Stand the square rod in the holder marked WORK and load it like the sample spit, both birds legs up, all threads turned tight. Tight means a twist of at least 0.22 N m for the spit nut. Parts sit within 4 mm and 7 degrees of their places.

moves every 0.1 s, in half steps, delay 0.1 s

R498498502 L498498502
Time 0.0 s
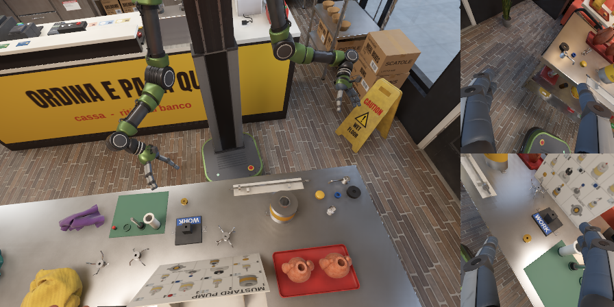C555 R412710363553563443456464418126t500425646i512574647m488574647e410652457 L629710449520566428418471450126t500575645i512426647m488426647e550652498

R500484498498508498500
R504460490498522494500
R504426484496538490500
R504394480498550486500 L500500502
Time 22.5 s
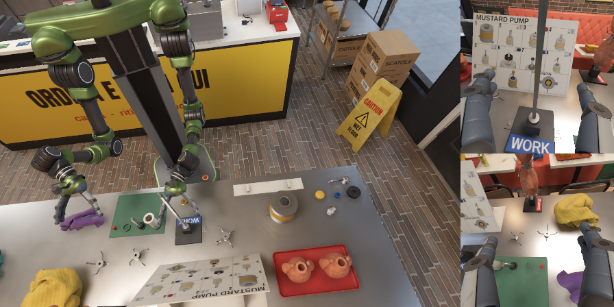C555 R345692315510562422401500487126t500425646i512574647m488574647e327720415 L431714319519519404402502482126t500575645i512426647m488426646e433721461

R498528482496488502500t500506500i500494500m500494500 L495492530
R497558460492474506500t500512500i500488500m500488500 L489486560
R493594436488460508500t500511500i500489500m500489500 L486486592502500502500
R489612422486452510500t500511499i500490499m500490499 L490490606504500502500
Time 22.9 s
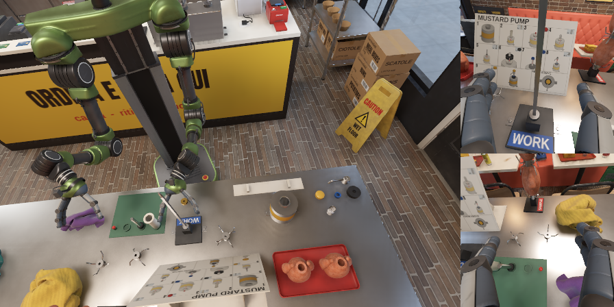C555 R345698310516560422403498478114t500434646i512565647m488565647e326720415 L430713325519520404402502482126t500575645i512426647m488426646e432722468

R489624414484448510500t500511500i500489500m500489500 L504506616514502504500
R490626412482448510500t500511500i500489500m500489500 L522522622522504504500
R490626412482448510500t500512500i500488500m500488500 L536536627528504506500
R491622416484448510500t500511497i500489497m500489497 L540542629532504507500
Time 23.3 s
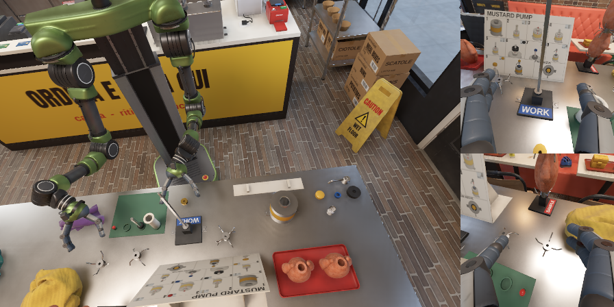C555 R343722293539553425416487447084t500449646i512550647m488550647e322716406 L432716348516531406401502484126t500575645i512426647m488426646e431724485

R493604430486454508500t500511493i500489493m500489493 L542542629534504509500
R495582446490464508500t500513486i500487486m500487486 L540542627534504507500
R497550470494480504500t500511492i500493495m500493495 L540542627532502507500
Rt500512498i500492499m500492499 L538542623532502507500
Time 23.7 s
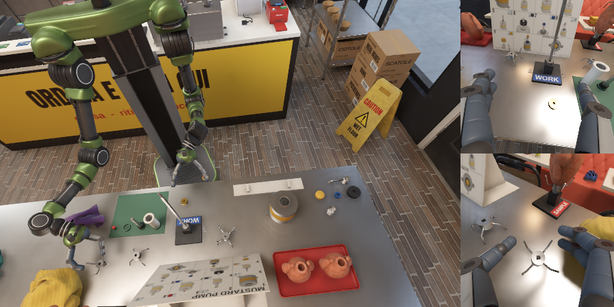C555 R342737283554550432431480431055t500463636i512535637m488535637e318709392 L438722367513547413401501486126t500575645i512426646m488426646e427722499

R500504500498498502500t500503495i500497495m500497495 L532536605528502506500
Ri500498493m500498493 L525528580522502504500
L515518548
Rt500503498i500498499m500498499 L508508522506500502500
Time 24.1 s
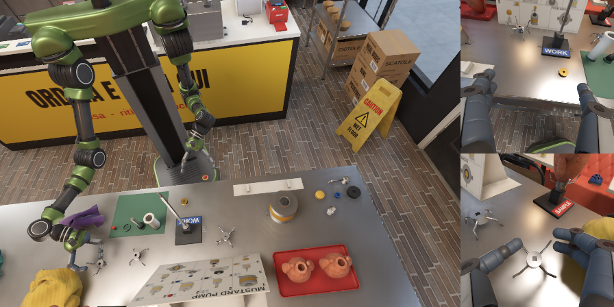C555 R342738282554550433432479430046t500468630i512531631m488531631e318708392 L444729385510560421401500487126t500575645i512426646m488426646e421721506

Rt500514493i500490496m500490496
Rt500499500i500500499m500500499 L502500502
Rt500495501i500503500m500503500
hold
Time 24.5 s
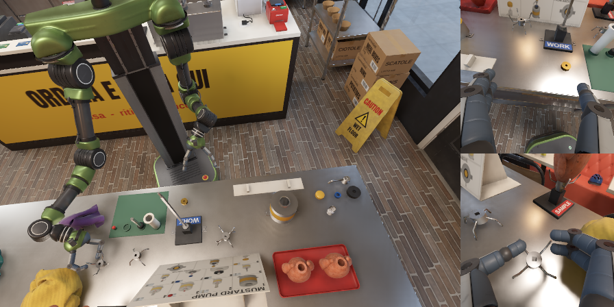C555 R342738282554550433432479430040t500471629i512529630m488529630e318708392 L444729385510561421401499487126t500575645i512426646m488426646e421721506

hold
hold
R502496504
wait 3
R498522502t500501500i500499500m500499500
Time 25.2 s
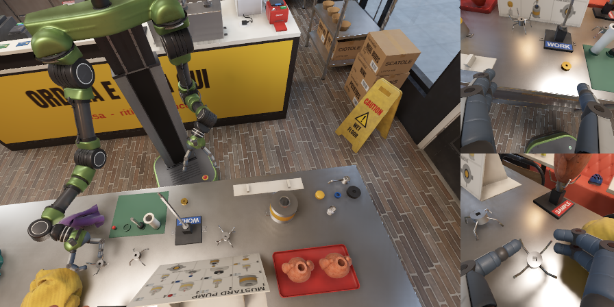C555 R342738282554550433432479430046t500468629i512531631m488531631e318708392 L444729385510561421401499487126t500575645i512426646m488426646e421721506

R496546502500502500500
R494562504
R496562504
R498558504
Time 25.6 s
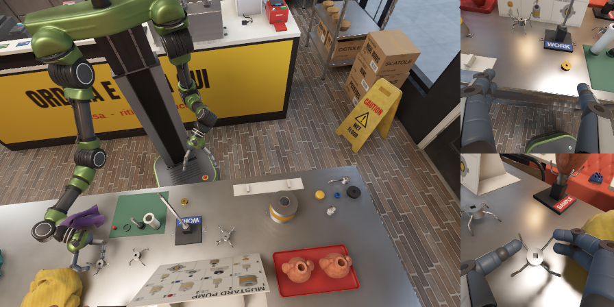C555 R342747282554550432432479430044t500469629i512530631m488530631e318708392 L444729385510561421401499487126t500575645i512426646m488426646e421721506

R498550502
R500532502
R500514502
hold
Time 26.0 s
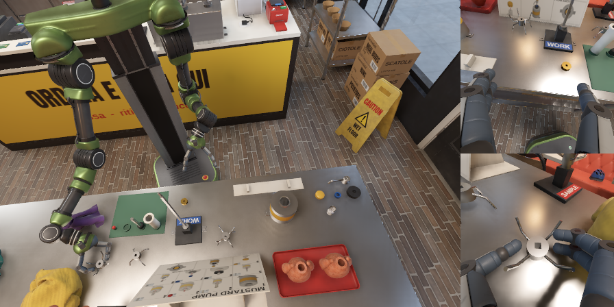C555 R341754282554550432431479430044t500469629i512530631m488530631e318708391 L444729385510561421401499487126t500575645i512426646m488426646e421721506

Rt500504500i500496500m500496500
Rt500505500i500490500m500490500
Rt500505500i500495500m500495500
Rt500505500i500495500m500495500
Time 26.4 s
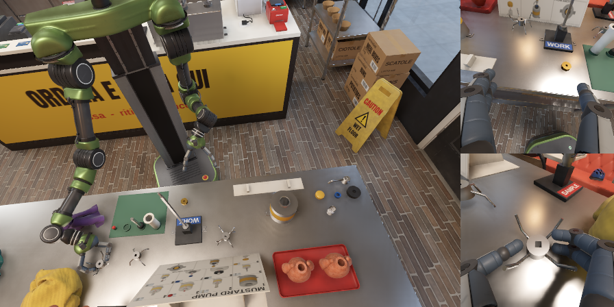C555 R341754282554550432431479430035t500473629i512524631m488524631e318708391 L444729385510561421401499487126t500575645i512426646m488426646e421721506

Rt500505500i500496500m500496500
Rt500502499i500498499m500498499
Rt500508496i500494497m500493497
Rt500514492i500490495m500489495
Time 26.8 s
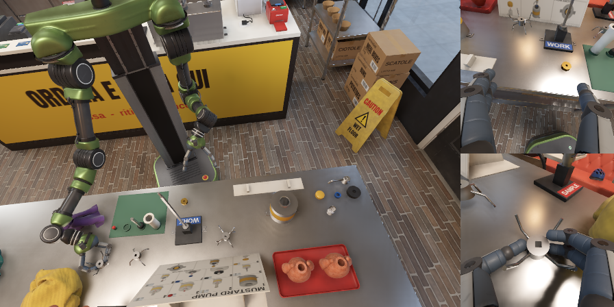C555 R341754282554550432432479430027t500477629i512521630m488522631e318708391 L444729385510561421401499487126t500575645i512426646m488426646e421721506

R500494502t500515492i500489496m500488495
R500472502t500511495m500486495
R500446502t500506498i500498500m500487495
R500430502t500502501i500502502m500489496
